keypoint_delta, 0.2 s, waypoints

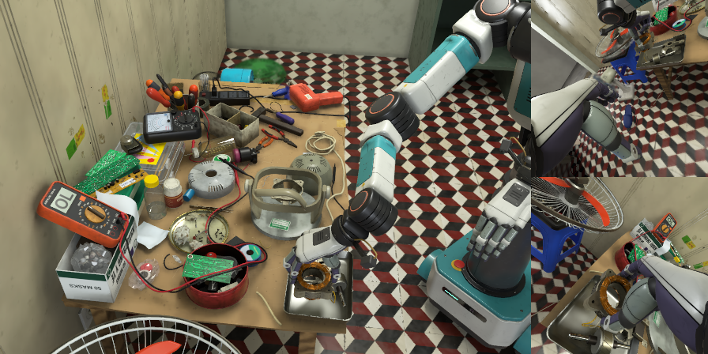R 102 881 713, 1 100 5, -100 0 5, 73, tips 14 0 123, 24 88 123, 7 88 123, -8 29 65, -17 31 57. L 469 789 746, 1 100 1, 78 -2 62, 93, tips 15 10 122, 21 -103 119, 4 -105 123, -13 -106 119, -28 -102 98. Camera 976, 0 64 76, 100 0 0

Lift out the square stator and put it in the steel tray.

R501530500484500500515499499t503554485i497467497m500472494r500500498l501500501 L500500500
